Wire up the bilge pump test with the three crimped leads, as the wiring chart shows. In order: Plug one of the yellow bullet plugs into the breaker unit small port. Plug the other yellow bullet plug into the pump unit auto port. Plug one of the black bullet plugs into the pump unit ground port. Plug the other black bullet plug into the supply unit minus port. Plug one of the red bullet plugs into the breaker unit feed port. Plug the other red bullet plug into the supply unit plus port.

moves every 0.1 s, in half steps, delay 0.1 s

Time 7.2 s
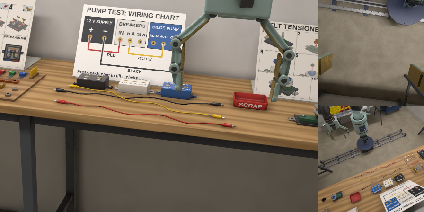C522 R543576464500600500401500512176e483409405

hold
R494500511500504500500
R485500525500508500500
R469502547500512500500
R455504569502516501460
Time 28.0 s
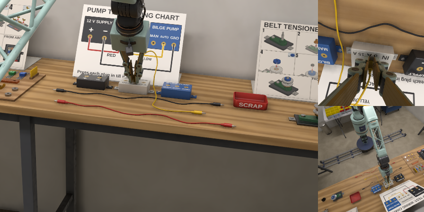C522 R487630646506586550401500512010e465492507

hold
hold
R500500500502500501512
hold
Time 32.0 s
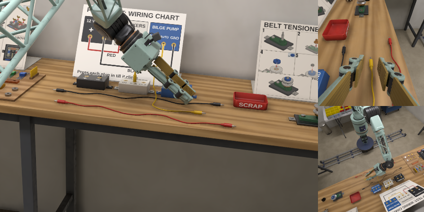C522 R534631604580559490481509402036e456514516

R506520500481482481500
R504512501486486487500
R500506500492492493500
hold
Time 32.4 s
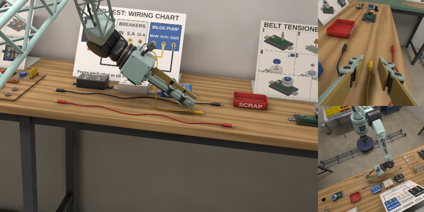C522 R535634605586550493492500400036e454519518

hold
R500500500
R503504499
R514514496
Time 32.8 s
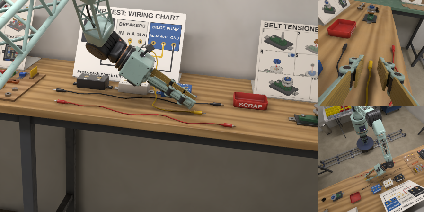C522 R535634604586550493492500400036e454519518

R527524496
R528528497
R522522499
R511516498
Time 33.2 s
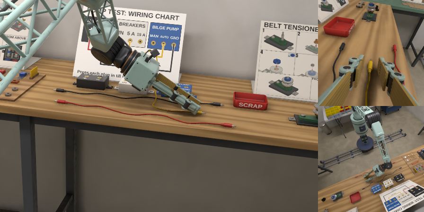C522 R540639604586550492491500400036e457523519

R507510498
R503504499
hold
hold
R502502501500500500490
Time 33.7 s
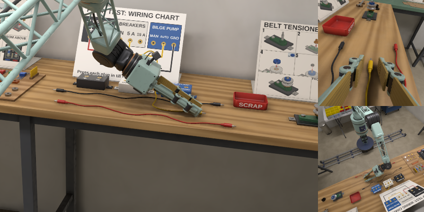C522 R541640604586550493492500400036e457523519

R502502501500500500490
R502502501500500500490
hold
R501502498500500500473
hold
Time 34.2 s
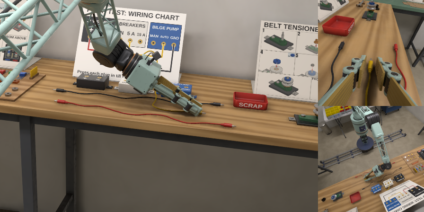C522 R541640604587550493492500400026e457523519

hold
hold
hold
hold
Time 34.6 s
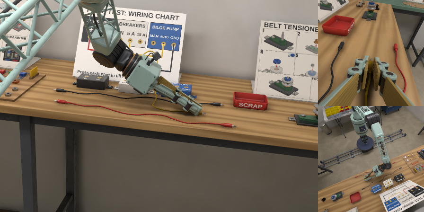C522 R541640604587550493492500400010e457523519

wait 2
R499488502
R499474502503502503500
R499454504509510510500
R500442506518518517500
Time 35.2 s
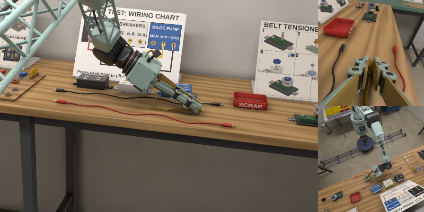C522 R541635604585551493489503401010e458519518

R498436512523522520500
R495438513524524523500
R492444516526524522500
R492450518526524522500
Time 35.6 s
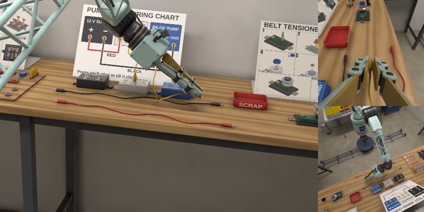C522 R540623607575565489472517406010e461509514

R490454522526524522500
R488458523524522523500
R487464525525522521500
R485466526526524522500
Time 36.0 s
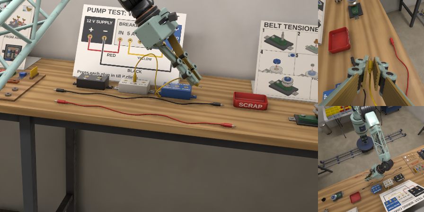C522 R537614611563577490453527416010e465504512

R486472529526524522500
R486476529526522522500
R485482533526522522500
R483486532526522522500
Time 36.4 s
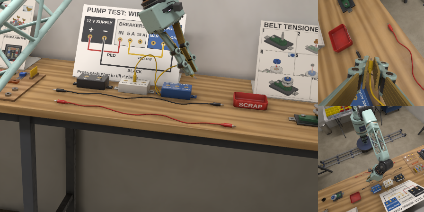C522 R534608617550587495435534432010e469502510

R485492533526524522500
R485496533526524522500
R486500533528522522500
R486506533528522522500
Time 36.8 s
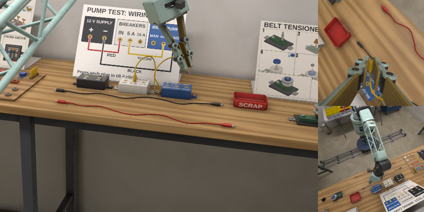C522 R531607624537593504420534450010e474501509

R486508533528522522500
R488514534528522524500
R489518532528522524500
R489524532528522522500
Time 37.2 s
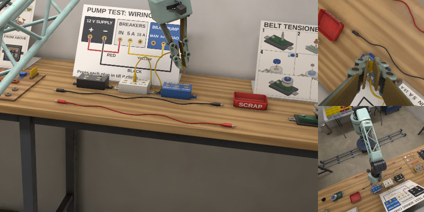C522 R528609631524596516409528471010e478498507

R492530531528522522500
R494534530528524522500
R497536528528524522500
R497540527528522522500
